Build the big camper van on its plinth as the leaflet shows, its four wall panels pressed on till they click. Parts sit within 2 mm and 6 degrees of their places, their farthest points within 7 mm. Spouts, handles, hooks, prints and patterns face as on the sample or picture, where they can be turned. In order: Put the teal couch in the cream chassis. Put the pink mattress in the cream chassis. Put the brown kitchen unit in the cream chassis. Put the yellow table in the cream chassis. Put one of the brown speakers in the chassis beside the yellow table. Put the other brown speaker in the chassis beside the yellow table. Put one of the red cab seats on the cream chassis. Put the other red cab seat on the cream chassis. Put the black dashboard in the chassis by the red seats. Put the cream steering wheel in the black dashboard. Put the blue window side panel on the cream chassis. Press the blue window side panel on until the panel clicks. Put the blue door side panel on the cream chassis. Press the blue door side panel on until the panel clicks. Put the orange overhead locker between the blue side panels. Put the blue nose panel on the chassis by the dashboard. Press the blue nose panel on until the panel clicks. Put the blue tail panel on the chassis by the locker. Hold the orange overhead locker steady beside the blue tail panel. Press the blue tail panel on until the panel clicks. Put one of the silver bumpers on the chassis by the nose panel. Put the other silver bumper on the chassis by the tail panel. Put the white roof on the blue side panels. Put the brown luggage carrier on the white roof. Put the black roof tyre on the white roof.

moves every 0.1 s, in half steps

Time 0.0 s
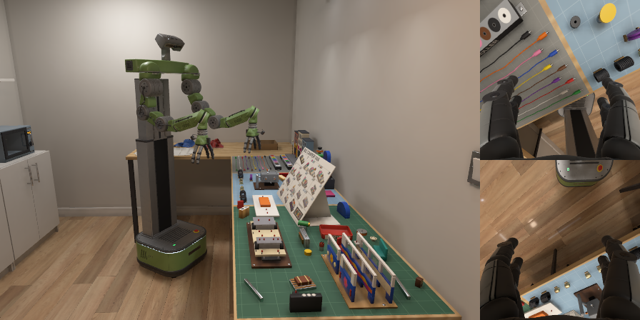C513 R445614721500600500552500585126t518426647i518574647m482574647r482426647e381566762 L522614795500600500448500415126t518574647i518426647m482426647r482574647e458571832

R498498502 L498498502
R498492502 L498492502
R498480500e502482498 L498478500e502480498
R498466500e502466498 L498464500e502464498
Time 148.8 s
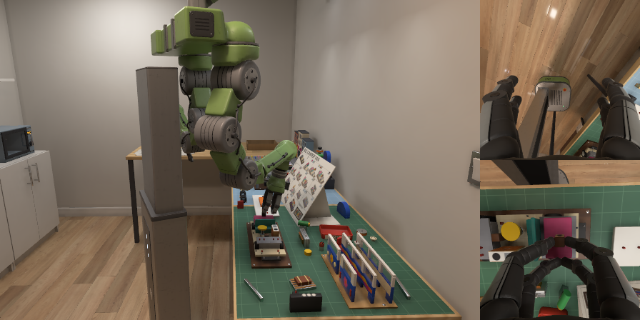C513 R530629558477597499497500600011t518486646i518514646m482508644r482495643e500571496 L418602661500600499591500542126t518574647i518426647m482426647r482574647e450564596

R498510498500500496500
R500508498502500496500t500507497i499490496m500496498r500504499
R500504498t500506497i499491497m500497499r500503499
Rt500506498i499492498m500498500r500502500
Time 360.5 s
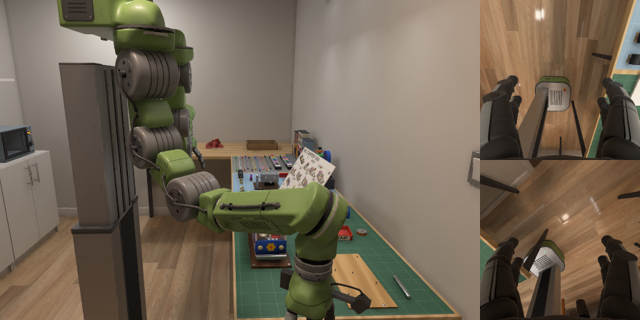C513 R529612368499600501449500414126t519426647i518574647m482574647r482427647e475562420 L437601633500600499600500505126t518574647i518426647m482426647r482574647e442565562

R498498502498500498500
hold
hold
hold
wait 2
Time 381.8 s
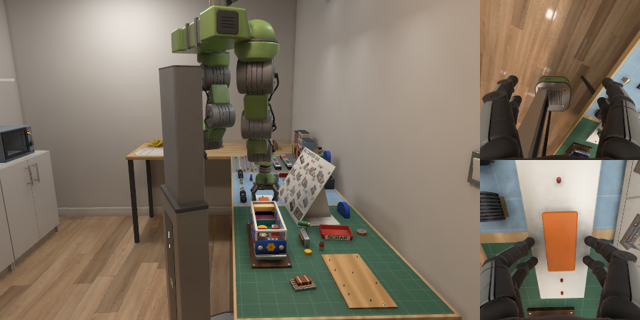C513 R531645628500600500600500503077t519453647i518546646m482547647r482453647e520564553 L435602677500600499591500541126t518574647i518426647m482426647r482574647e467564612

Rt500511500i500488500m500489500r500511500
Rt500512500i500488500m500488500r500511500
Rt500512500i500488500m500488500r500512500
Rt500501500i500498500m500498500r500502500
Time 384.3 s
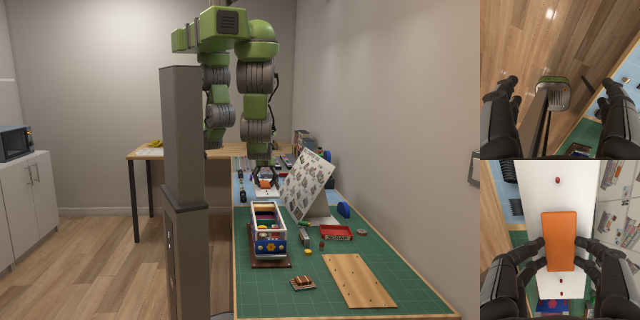C513 R531622628500600501600500503043t519470646i518530646m482530646r482471646e520562551 L435602677500600499591500541126t518574647i518426647m482426647r482574647e467564612

hold
hold
B498503496
B492510484
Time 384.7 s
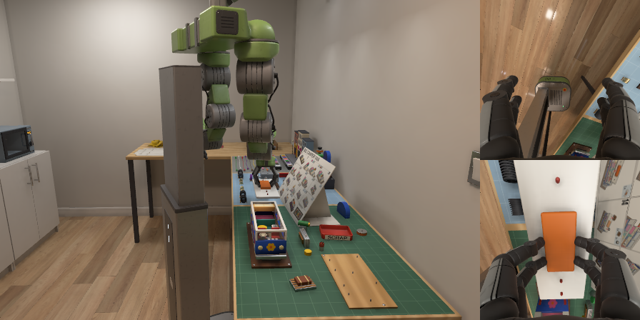C513 R532622628500600500600500502043t519470646i518530646m482530646r482471646e519561551 L436601678500600499591500541126t518574647i518426647m482426647r482574647e466564612

B484520468
B476530452
B470537441
B467542434
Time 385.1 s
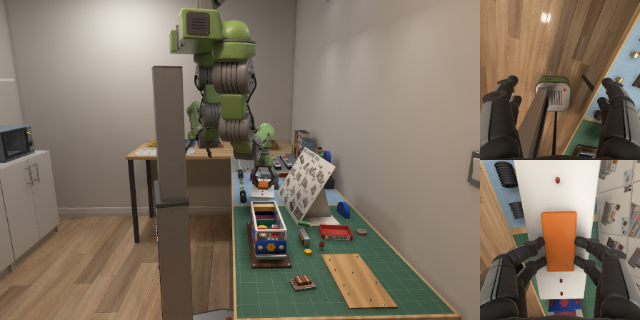C513 R528622626500600501599500487043t519470646i518530646m482530646r482471646e507562552 L441601690500600500596500527126t518574647i518426647m482426647r482574647e462564620

B467544432
B469541435
B473535443
B479527455
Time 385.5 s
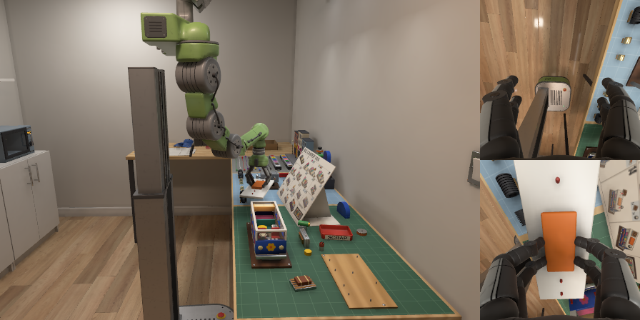C513 R523622627501600500595499469043t519470646i518530646m482530646r482471646e489561557 L449602706500600499600500508126t518574647i518426647m482426647r482574647e458564632

B486518471
B494507488
hold
hold
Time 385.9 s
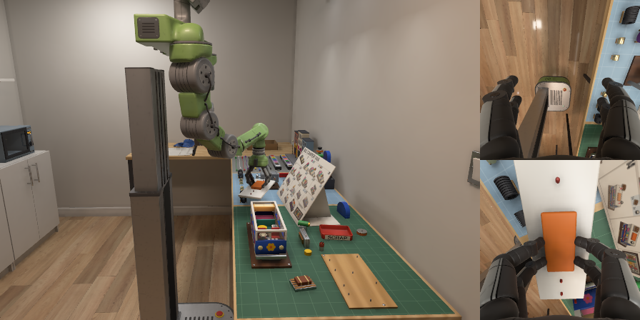C513 R523622626500600500594500465043t519470646i518530646m482530646r482471646e484562559 L452601708500600499600500505126t518574647i518426647m482426647r482574647e457564635

hold
hold
hold
hold
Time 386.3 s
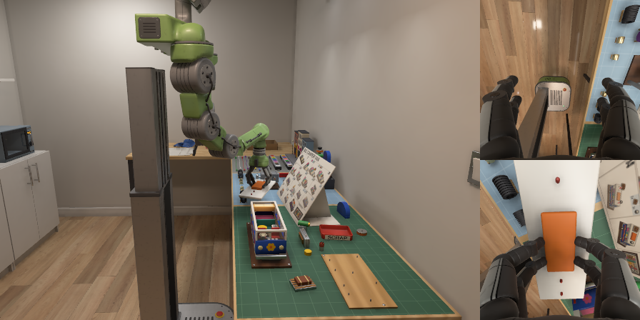C513 R524622626500600500594500465043t519470646i518530646m482530646r482471646e484561559 L452602708500600499600500505126t518574647i518426647m482426647r482574647e457564635

hold
R500498494
hold
R500494496500502500500
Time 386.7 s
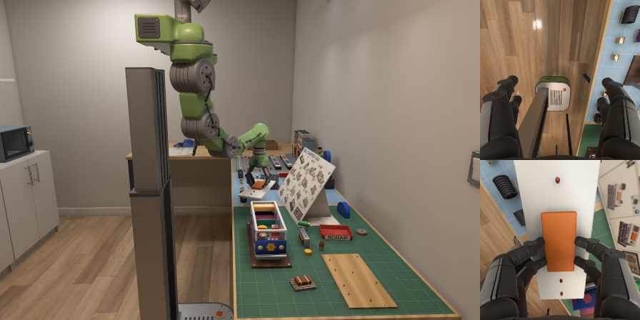C513 R524622626500600500594500465043t519470646i518530646m482530646r482471646e484562559 L452601708500600499600500505126t518574647i518426647m482426647r482574647e457564635

R498478500500510500500
R498458498500520500500
R501430484500538500500
R506414464500556500500
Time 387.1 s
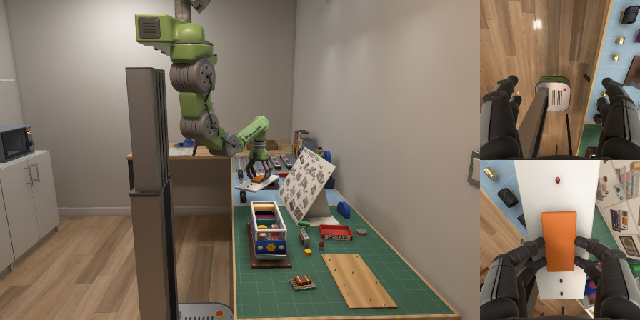C513 R524611624501600501584500446043t519470646i518530646m482530646r482471646e484560559 L452602708500600499600500505126t518574647i518426647m482426647r482574647e457564635

R512428439500566500500
R519456421500570500500
R521480413498570500500
R521494413498570502500
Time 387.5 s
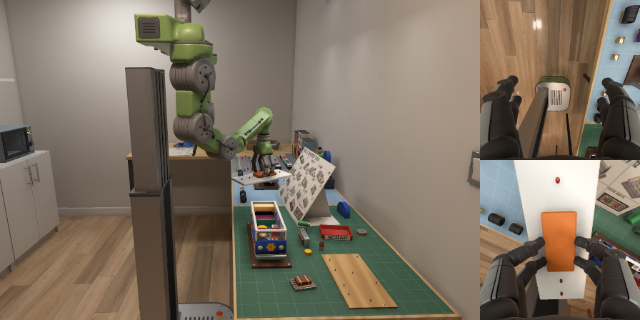C513 R528603608501600501547500412043t519471646i518530646m482530646r482471646e483561550 L452601707500600499600500505126t518574647i518426647m482426647r482574647e457564635

R521500417498570502500
R521500419498570500500
R519500421498568500500
R517502419498568500500
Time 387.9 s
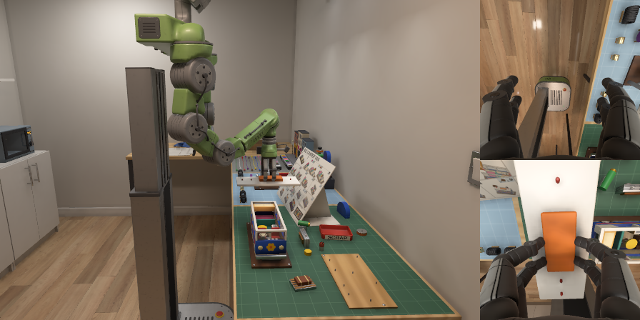C513 R533603591500600501498501400043t519471646i518530646m482530646r482471646e481564540 L452602708500600499600500505126t518574647i518426647m482426647r482574647e457564636

R517502419498570500500
R519500421498570500500
R519500421498568500500
R519500421498568500500
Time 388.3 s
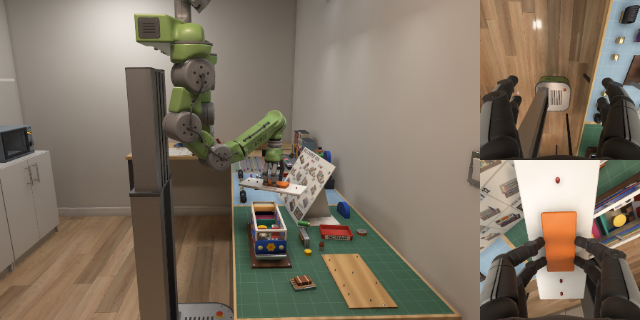C513 R537603574500600500449500414043t519471646i518530646m482530646r482471646e478566533 L452602708500600499600500505126t518574647i518426647m482426647r482574647e457564636

R519500419498568500500
R519500417498568500500
R521500413500568500500
R523500408498568500500
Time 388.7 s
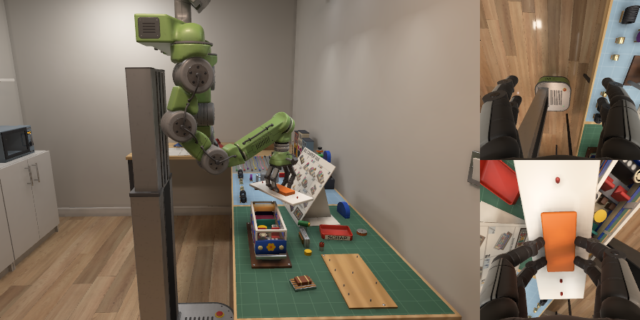C513 R542603556500600500413500451043t519471646i518530646m482530646r482471646e476568528 L452602708500600499600500505126t518574647i518426647m482426647r482574647e457564636

R524500402498568500500
R524502398498564500500
R521514413498552500500
R516524433498536498500
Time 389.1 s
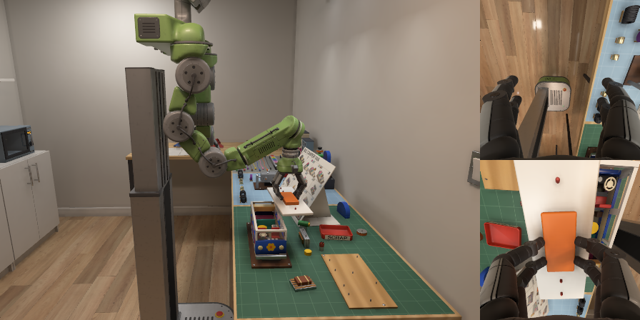C513 R547605537499600500400499492043t519471646i518530646m482530646r482471646e476569524 L452601708500600499600500505126t518574647i518426647m482426647r482574647e457564636

R508528463498518498500
R501522488
R498512500
hold
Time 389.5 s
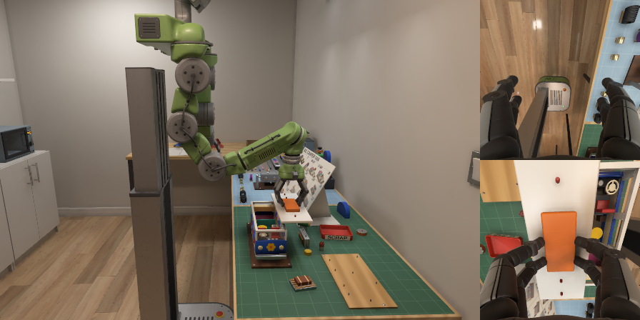C513 R547609534500600499400500497043t519471646i518530646m482530646r482471646e476572523 L452602708500600499600500505126t518574647i518426647m482426647r482574647e457564636

hold
hold
hold
hold
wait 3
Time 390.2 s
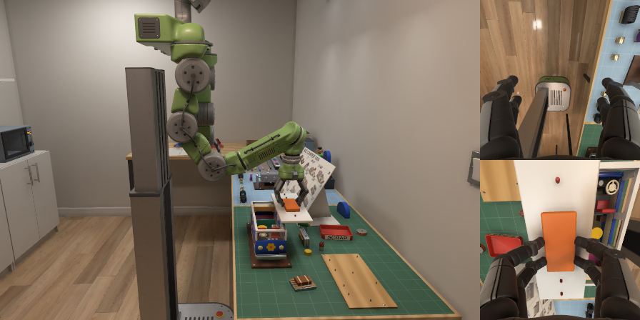C513 R547609534500600499400500497043t519471646i518530646m482530646r482471646e476572523 L452602708500600499600500505126t518574647i518426647m482426647r482574647e457564636

R484500497
R464500496
R434502496
R414502497
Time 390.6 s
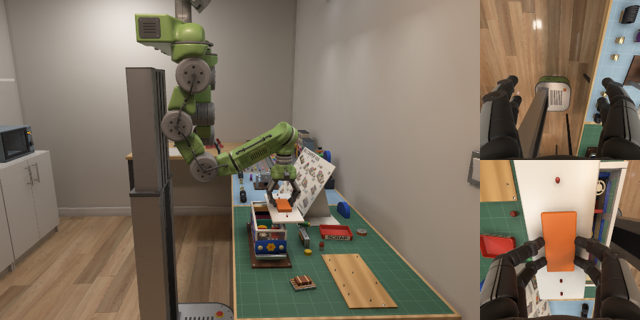C513 R538610534500600499400500497043t519471646i518530646m482530646r482471646e469573522 L453602708500600499600500505126t518574647i518426647m482426647r482574647e457564636

R418506497
R436510496500500502500
R462516496
R486518499
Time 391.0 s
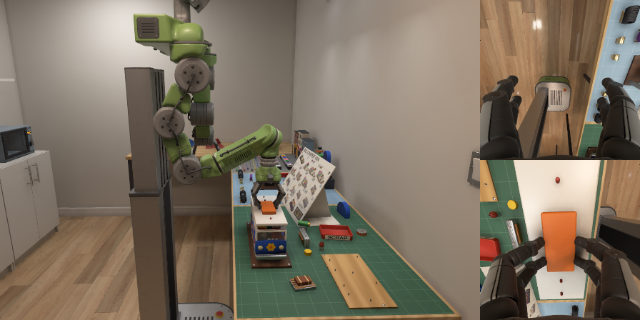C513 R526612533500600499400500497043t519471646i518530646m482530646r482471646e455574520 L452601708500600499600500505126t518574647i518426647m482426647r482574647e457564636

R498516500
R502514498
R500512498
R498510498
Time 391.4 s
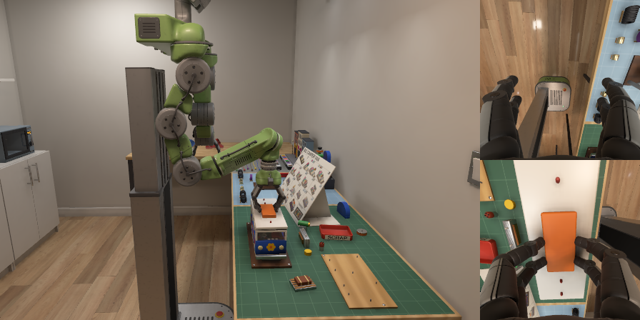C513 R526615533499600499400499497043t519471646i518530646m482530646r482471646e455575520 L452602708500600499600500505126t518574647i518426647m482426647r482574647e457564636

hold
hold
Ri501457479m501459482r501540482
hold
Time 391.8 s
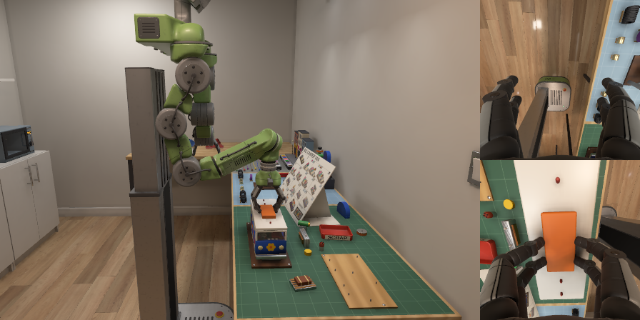C513 R526616533499600499400499497043t519471646i518530646m482530646r482471646e454575520 L452601708500600499600500505126t518574647i518426647m482426647r482574647e457564636

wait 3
R500502498
hold
hold
Rt500516496i500476493m500477494r500522494
Rt500501500i500499500m500499500r500501500
Rt500499500i500501500m500501500r500499500
Rt500499500i500501500m500501500r500499500
Rt500498500i500501500m500501500r500499500
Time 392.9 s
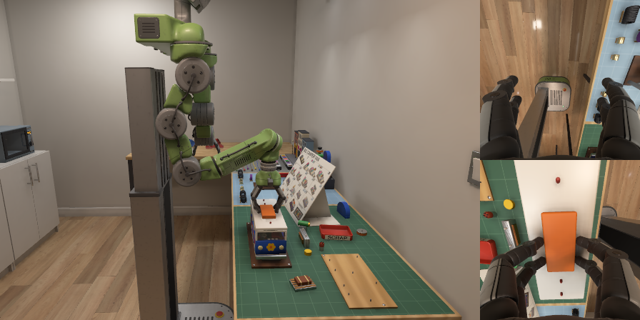C513 R526616533499600499400499497048t519468646i518532646m482532646r482468646e455575520 L452602708500600499600500505126t518574647i518426647m482426647r482574647e457564636

Rt500498500i500502500m500502500r500498500
Rt500494500i500505500m500505500r500494500
Rt500496500
hold
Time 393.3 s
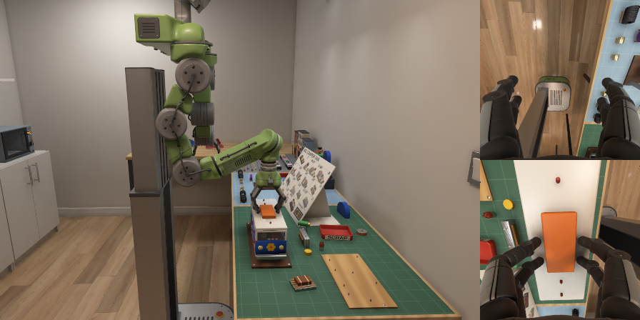C513 R526616533499600499400499497057t519463646i518536646m482537646r482463646e454576520 L452602708500600499600500505126t518574647i518426647m482426647r482574647e457564636

hold
R498492498
R498478498t500499501
R500470500
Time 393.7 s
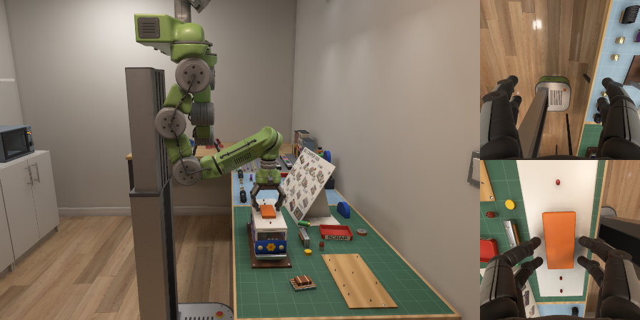C513 R526613533500600499400500497058t519463647i518537646m482537646r482462646e455575520 L452602708500600499600500505126t518574647i518426647m482426647r482574647e457564636

R500472500
R500480498
R498490498
hold
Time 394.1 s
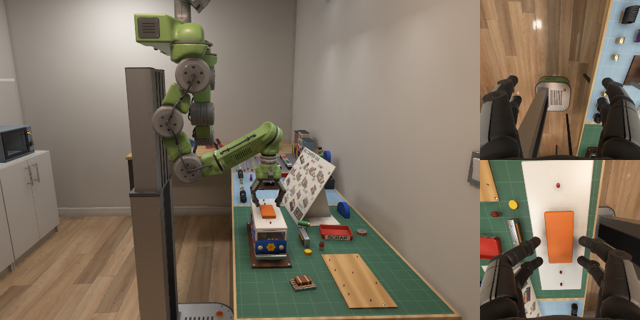C513 R526609534499600499400499497059t519462647i518537646m482537646r482462646e456573520 L452602708500600499600500505126t518574647i518426647m482426647r482574647e457564636

hold
hold
R511494491500504500500t500495500i500506501m500506501r500494501
R529488480500510500500t500489500i500512501m500511501r500489501
R560490464502520500500t500488499i500513500m500513500r500488500
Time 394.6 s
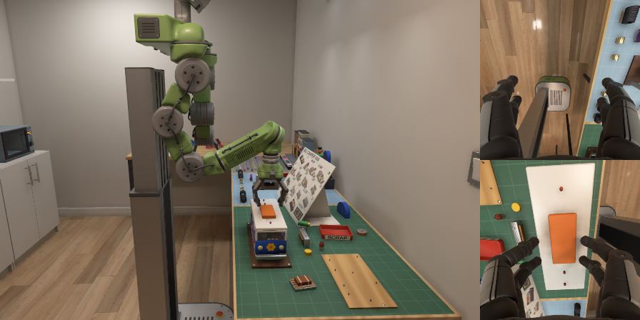C513 R529608532499600499400499500069t519457647i518542647m482542647r482457647e458572521 L452602708500600499600500505126t518574647i518426647m482426647r482574647e457564636

R587496449502530500500
R604498438500538500500t500496500
R606498433498544500500r500498500
R598498424498550498500
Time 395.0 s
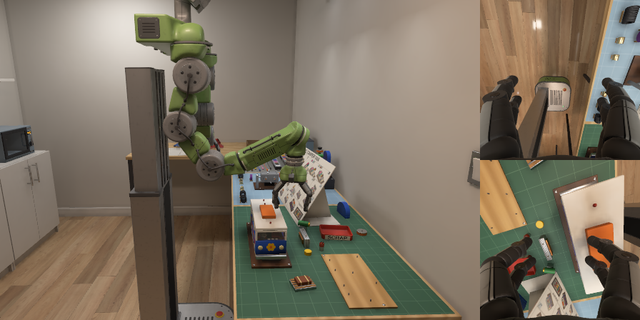C513 R550608520498600500404498527086t519449647i518551646m482551647r482450646e478571521 L452602708500600499600500505126t518574647i518426647m482426647r482574647e457564636

R579498413500552498500
R540498397500554498500
R499498386498554496500
R469498382498554496500
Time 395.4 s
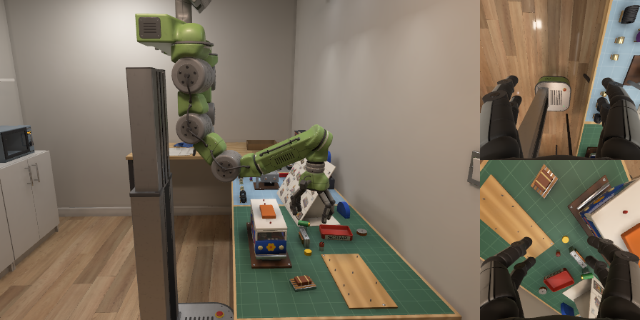C513 R560608499499600501422499562086t519449647i518551646m482551646r482449647e489570515 L453602708500600499600500505126t518574647i518426647m482426647r482574647e457564636

R455502385498554498500
R451516389498552500500
R454534399498550500500
R467566426500546500500
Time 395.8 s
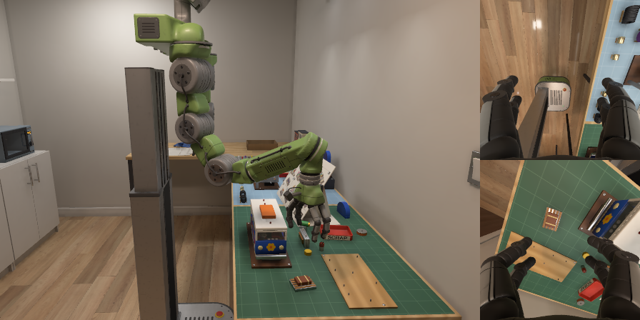C513 R550611475500600501451499587086t519449647i518551646m482551646r482449647e486573509 L452601708500600499600500505126t518574647i518426647m482426647r482574647e457564636

R481596455498542500500
R491604481498536500500
R496594496498528498500
R496568502498516498500
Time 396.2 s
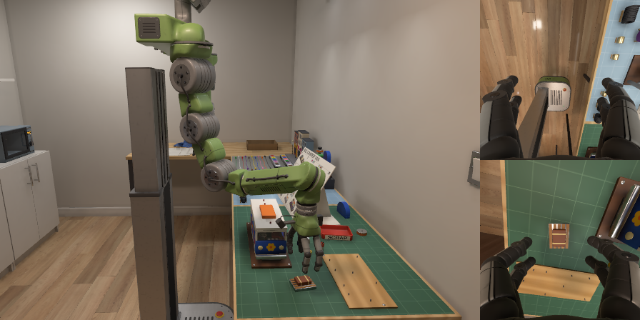C513 R548632469499600501476499597086t519449647i518551646m482551646r482449647e483577508 L452601707500600499600500505126t518574647i518426647m482426647r482574647e457564636

R498542502
R498520502
hold
hold
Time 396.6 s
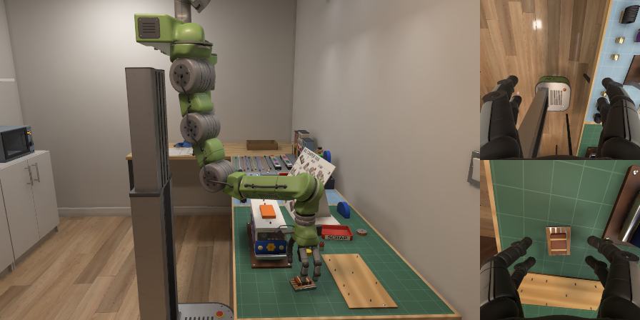C513 R548638469500600500479500598086t519449647i518551646m482551646r482449647e482577509 L452601708500600499600500505126t518574647i518426647m482426647r482574647e457564636

hold
Re502484498
hold
R498498502
hold
Re502484498
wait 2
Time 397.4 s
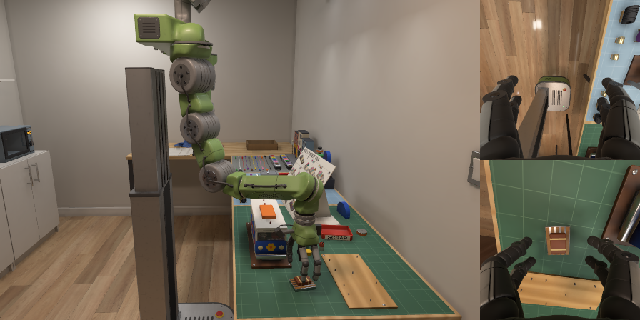C513 R548637469500600500478500598086t519449647i518551646m482551646r482449647e482577509 L452601708500600499600500505126t518574647i518426647m482426647r482574647e457564636

R500508498t500507500i500494500m500494500r500506500
R502520498t500513500i500488500m500488500r500511500
R502532498i500487500m500488500r500512500
R502538498i500488500m500488500r500512500
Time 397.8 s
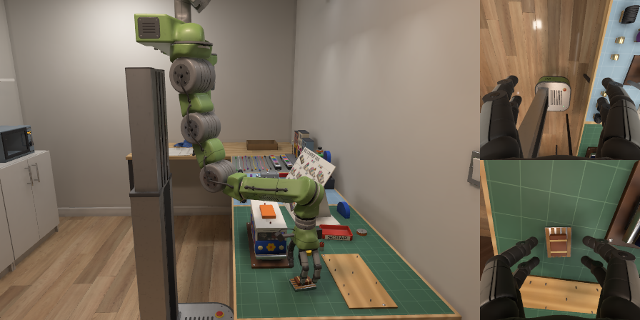C513 R548641469500600500478500598066t519460647i518541646m482542646r482458647e483577509 L452601708500600499600500505126t518574647i518426647m482426647r482574647e457564636

R500530498t500503500i500488500m500488500r500512500
R500518500t500507500i500488500m500488500r500512500
R498508500t500512500i500488500m500488500r500512500
Rt500512500i500495500m500495500r500505500
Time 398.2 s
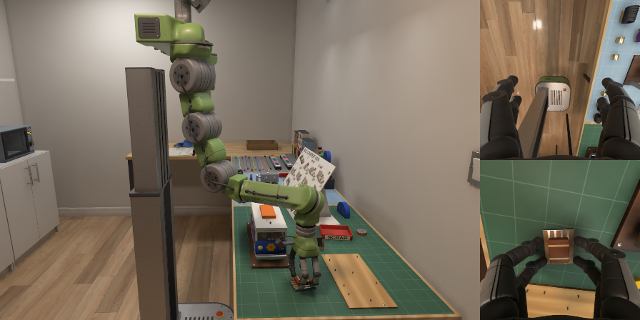C513 R549646469500600500478500598044t519468647i518528646m482528647r482472647e483577509 L452601707500600499600500505126t518574647i518426647m482426647r482574647e457564636

Rt500506500i500495500m500495500r500505500
Rt500506500i500497500m500496500r500504500
Rt500509497i500486496m500486496r500514496
Rt500520492i500472488m500471488r500529488
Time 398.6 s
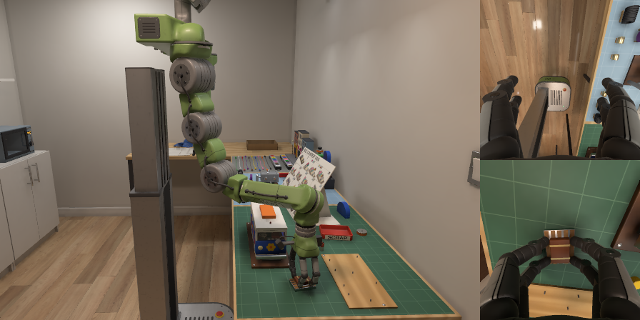C513 R549646469500600500478500598029t519477647i518522646m482522646r482477646e483577509 L452601708500600499600500505126t518574647i518426647m482426647r482574647e457564636

Rt500501500i500500501m500500501r500501500
Rm500501501r500499501
Rt500502499i500496499m500495499r500505499
Rt500508497i500487496m500487496r500512496
